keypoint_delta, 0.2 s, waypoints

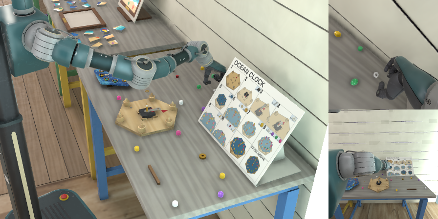R 224 1003 1731, -1 100 -2, 90 1 44, 20, tips 16 23 106, 17 71 108, 6 43 74, -10 40 66, -21 39 59. Base. Camera 1049, 0 55 83, 100 0 0

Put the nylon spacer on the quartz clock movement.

R510504508499501502510500500t500500500i500500500m500500499r500500500l500499499 B500500500
